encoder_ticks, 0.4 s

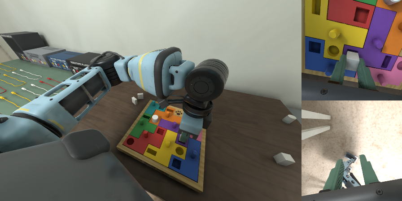R joints 122 135 -62 137 111 -104 -123, 169 -505 110, 1 1 -100, -79 -62 -1, 33. L joints 129 29 -81 115 98 -98 12, 437 85 65, 0 -1 -100, 97 25 0, 23. Torso joints 266. Base. Head 40 40. Camera 221 54 375, 58 49 -65, 64 -77 0
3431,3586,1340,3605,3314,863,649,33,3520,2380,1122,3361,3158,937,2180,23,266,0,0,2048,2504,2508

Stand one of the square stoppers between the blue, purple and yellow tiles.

3431,3586,1340,3605,3314,863,649,33,3509,2381,1115,3365,3144,944,2181,0,266,0,0,2048,2504,2508
